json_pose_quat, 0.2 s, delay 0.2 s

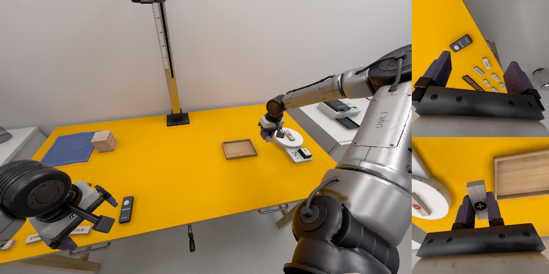R 207 -683 116, 0 1 -100, 75 67 1, 24. L 498 -26 234, 0 0 -100, 0 100 0, 94. Base. Camera 201 -70 631, 36 -61 -71, -86 -50 0
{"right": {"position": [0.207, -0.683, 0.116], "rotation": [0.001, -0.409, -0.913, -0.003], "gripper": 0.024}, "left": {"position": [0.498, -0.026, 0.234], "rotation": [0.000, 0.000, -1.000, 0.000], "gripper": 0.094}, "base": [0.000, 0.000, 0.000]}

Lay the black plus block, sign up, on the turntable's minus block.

{"right": {"position": [0.150, -0.769, 0.112], "rotation": [0.001, -0.408, -0.913, -0.001], "gripper": 0.014}}
